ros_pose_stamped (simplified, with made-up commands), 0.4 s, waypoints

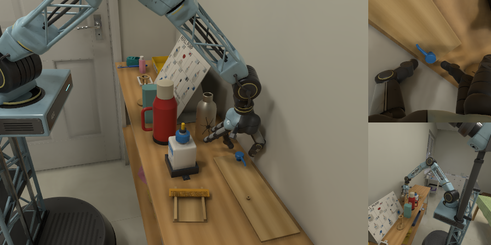R 804 -84 67, 13 15 -98, -81 59 -2, 56, tips 0 -41 176, 30 123 158, 0 38 178, -30 122 159. Base. Camera 500 -932 714, 10 84 -53, 100 -9 4
pose: {position: {x: 0.8039, y: -0.0840, z: 0.0667}, orientation: {x: -0.450, y: 0.887, z: 0.039, w: 0.095}}
gripper: {position: 0.0559}
thumb: {thumb_x: 0.0000, thumb_y: -0.0409, thumb_z: 0.1758}
index: {index_x: 0.0303, index_y: 0.1233, index_z: 0.1583}
middle: {middle_x: 0.0000, middle_y: 0.0383, middle_z: 0.1779}
ring: {ring_x: -0.0303, ring_y: 0.1224, ring_z: 0.1592}
base: {forward: 0.0000, left: 0.0000, turn_left: 0.000}

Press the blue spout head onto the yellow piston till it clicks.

pose: {position: {x: 0.8027, y: -0.0831, z: 0.0626}, orientation: {x: -0.450, y: 0.887, z: 0.039, w: 0.095}}
gripper: {position: 0.0540}
thumb: {thumb_x: 0.0000, thumb_y: -0.0389, thumb_z: 0.1758}
index: {index_x: 0.0303, index_y: 0.1250, index_z: 0.1567}
middle: {middle_x: 0.0000, middle_y: 0.0363, middle_z: 0.1779}
ring: {ring_x: -0.0303, ring_y: 0.1244, ring_z: 0.1571}
